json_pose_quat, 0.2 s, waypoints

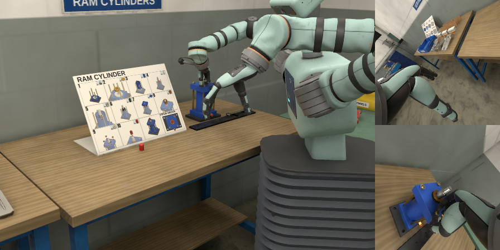R 419 -424 156, 0 0 -100, -38 -92 0, 4, tips 14 27 90, 15 51 92, 6 37 63. L 328 436 308, 0 0 -100, -94 -35 0, 81, tips 13 10 103, 18 -89 104, 3 -90 105. Base. Camera 346 1295 576, 8 -94 -33, -100 -9 1
{"right": {"position": [0.419, -0.424, 0.156], "rotation": [0.000, -0.981, 0.194, 0.001], "gripper": 0.004, "thumb": [0.014, 0.027, 0.090], "index": [0.015, 0.051, 0.092], "middle": [0.006, 0.037, 0.063]}, "left": {"position": [0.328, 0.436, 0.308], "rotation": [0.001, -0.821, 0.571, 0.000], "gripper": 0.081, "thumb": [0.013, 0.010, 0.103], "index": [0.018, -0.089, 0.104], "middle": [0.003, -0.090, 0.105]}, "base": [0.000, 0.000, 0.000]}

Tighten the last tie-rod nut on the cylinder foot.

{"right": {"position": [0.419, -0.423, 0.156], "rotation": [0.000, -0.949, 0.316, 0.001], "gripper": 0.000, "thumb": [0.016, 0.039, 0.083], "index": [0.018, 0.039, 0.084], "middle": [0.006, 0.037, 0.060]}, "left": {"rotation": [0.002, -0.821, 0.571, 0.000]}}
